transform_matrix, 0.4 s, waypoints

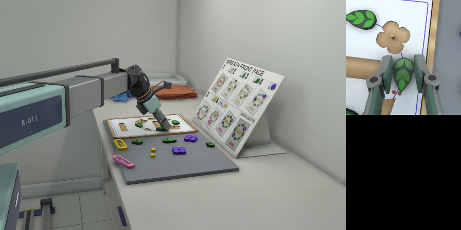R 612 670 43, 56 8 -82, 15 -99 0, 28. Base. Camera 253 -558 476, 29 91 -30, 95 -30 2
matrix: 0.815 0.149 0.560 0.612 0.123 -0.989 0.085 0.670 0.566 0.000 -0.824 0.043; gripper: 0.028
base: 0.000 0.000 0.000

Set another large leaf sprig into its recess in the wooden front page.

matrix: 0.815 0.149 0.560 0.612 0.123 -0.989 0.085 0.670 0.566 0.000 -0.824 0.037; gripper: 0.026
